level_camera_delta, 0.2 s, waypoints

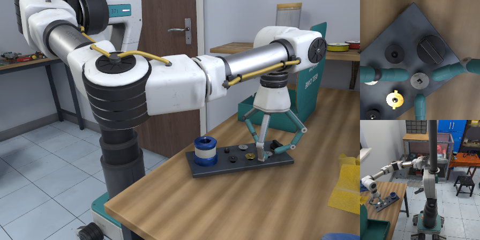R 203 377 579, 0 100 0, 48 0 -88, 34, tips 0 -23 168, 20 12 167, -21 12 168. Camera 379, -2 39 92, 100 6 0

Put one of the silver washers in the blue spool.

R500505500500500500499t500500500i500500500m500500500
